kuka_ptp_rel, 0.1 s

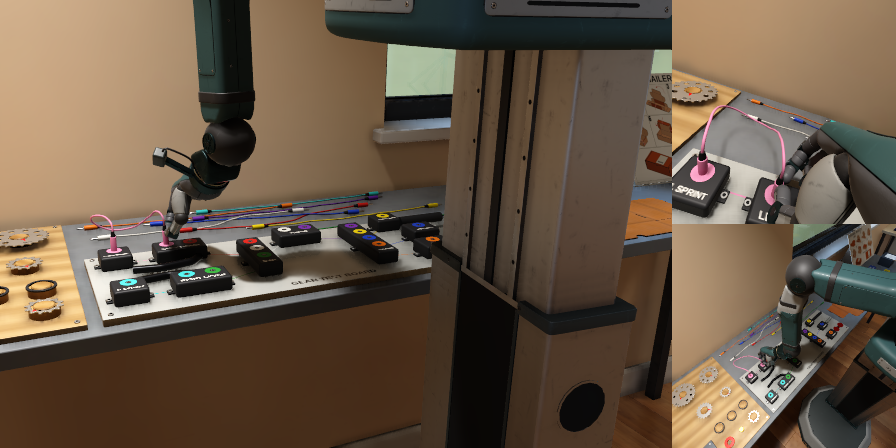R joints 68 82 101 -46 37, 282 -455 48, 41 -4 -91, -11 -99 0, 0, tips 16 36 106, 19 55 108, 6 45 64. Torso joints 897. Base. Camera 401 661 426, -34 -89 -31, -94 35 2

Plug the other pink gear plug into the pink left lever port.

PTP_REL {A1 0.08, A2 -0.29, A3 0.35, A4 -0.06, A5 -0.05}
SET_thumb({thumb_x -1.4, thumb_y -8.9, thumb_z 5.1})
SET_index({index_x -2.1, index_y 8.5, index_z 4.9})
